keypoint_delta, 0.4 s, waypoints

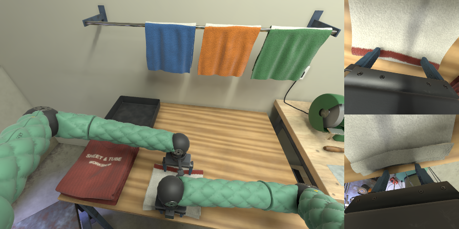R -3 720 216, 1 100 0, 99 -1 -15, 69. L 26 718 396, 0 100 -1, -99 0 15, 110. Base. Head 0 41. Camera 1533, 0 66 75, 100 0 0

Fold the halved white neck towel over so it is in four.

R500506500501500501501500501 L500506500500501500500501500 B500500500 E501500
